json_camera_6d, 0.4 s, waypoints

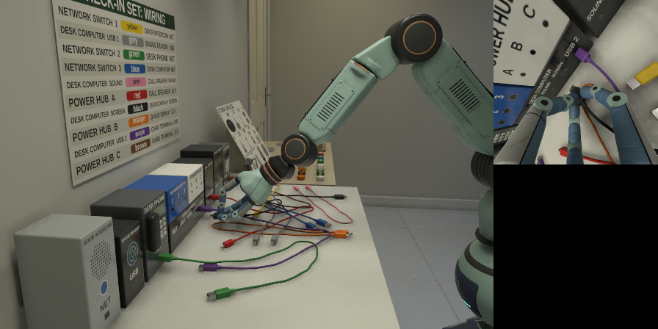R -63 120 1009, -75 61 26, 65 75 14, 8, tips 0 -3 144, 17 6 146, -14 6 146. Base. Camera 381, -1 -98 -22
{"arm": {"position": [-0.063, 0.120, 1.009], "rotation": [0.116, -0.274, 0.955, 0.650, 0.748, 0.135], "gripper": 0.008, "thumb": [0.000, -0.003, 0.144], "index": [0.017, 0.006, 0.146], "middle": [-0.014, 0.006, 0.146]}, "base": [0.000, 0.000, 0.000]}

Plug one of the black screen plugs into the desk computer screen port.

{"arm": {"position": [-0.088, 0.124, 1.019], "rotation": [0.182, -0.221, 0.958, 0.579, 0.812, 0.077], "gripper": 0.000, "thumb": [0.000, 0.005, 0.139], "index": [0.000, 0.000, 0.137], "middle": [0.003, -0.001, 0.137]}, "base": [0.000, 0.000, 0.000]}
